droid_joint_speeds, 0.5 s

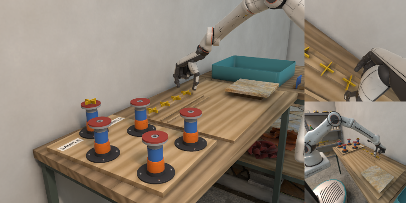R joints 33 48 74 26 32 -59, 753 -351 891, 1 1 -100, 99 -13 0, 47, tips 22 19 177, 22 114 178, 9 62 106, -14 57 94, -30 55 84. Torso joints 541. Base. Camera 151 1050 1355, 47 -81 -34, -87 -49 -4

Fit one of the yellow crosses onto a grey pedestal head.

[0.00, 0.08, 0.01, 0.12, -0.08, -0.09, 0.75, -0.002, 0.018, 0.000, -0.002, -0.018, 0.000, 0.000, 0.000, 0.000, 0.000, 0.000, 0.000, 0.000, 0.000, 0.000, 0.000, 0.000, 0.000, 0.000]
